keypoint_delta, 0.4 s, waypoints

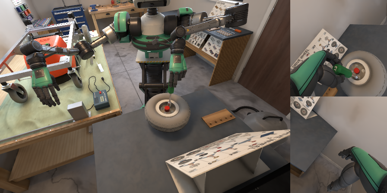R -448 408 471, 0 100 0, 39 0 -92, 95, tips 15 -8 124, 21 102 126, 4 102 125, -12 103 122, -27 100 104. L 105 421 536, -1 100 0, 8 0 100, 22, tips 15 -28 124, 24 -67 125, 7 -63 125, -10 -43 56, -22 -42 51. Base. Camera 690, -5 69 73, 100 7 0

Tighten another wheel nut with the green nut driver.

R500500500498500503502500495t500499500i500501499m500500500l500501499 L500503500504501486498501516t502482495i498511497m500506498r500501500l500500500 B500500500
